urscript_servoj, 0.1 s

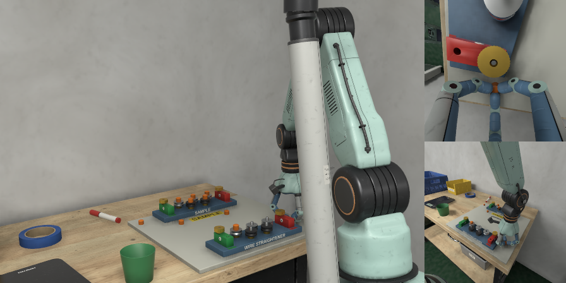R joints 21 13 129 5 31 -7, 324 -128 20, -1 0 -100, 95 -31 -1, 10, tips 0 -14 133, 12 6 133, -11 6 133. Torso joints 271. Base. Camera -599 803 509, 80 -57 -19, -58 -81 -2
servoj([0.3579, 0.2354, 2.2511, 0.0900, 0.5328, -0.1160])
rq_move(237)
set_thumb([0.000, -0.014, 0.133])
set_index([0.012, 0.006, 0.133])
set_middle([-0.011, 0.006, 0.133])
set_torso([0.271])
set_base([0.000, 0.000, 0.0000])

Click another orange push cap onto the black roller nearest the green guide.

servoj([0.3577, 0.2381, 2.2517, 0.0904, 0.5300, -0.1162])
rq_move(255)
set_thumb([0.000, -0.010, 0.130])
set_index([0.007, 0.004, 0.130])
set_middle([-0.006, 0.004, 0.129])
set_base([0.000, 0.000, 0.0002])
